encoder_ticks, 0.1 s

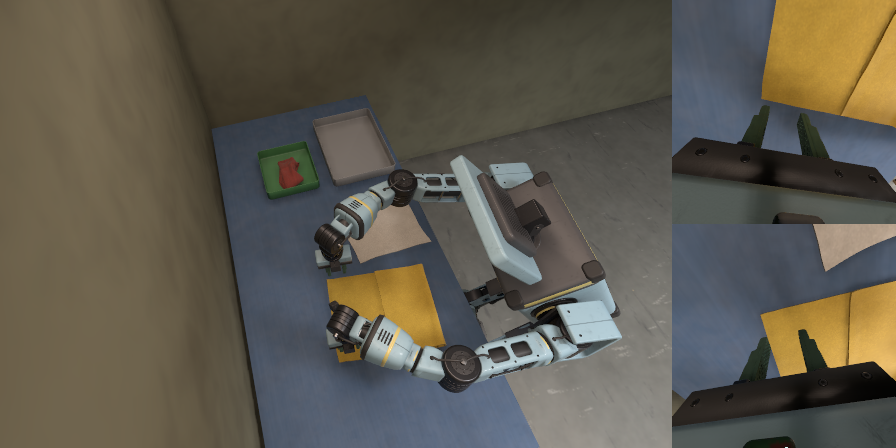R joints 131 12 -92 50 -81 97 -51, 654 -123 902, -6 1 -100, -100 1 6, 40. L joints 131 13 -93 50 98 -97 -53, 657 137 901, -7 0 -100, -100 0 7, 40. Torso joints 307. Base. Camera 714 537 2179, -6 -55 -83, -99 16 -4
3538,2185,1004,2620,1121,3151,1468,40,3540,2193,994,2613,3167,941,1448,40,307,0,0,2048

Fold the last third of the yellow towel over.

3504,2139,993,2510,1104,3126,1406,40,3503,2127,989,2469,3144,962,1365,40,307,0,0,2048
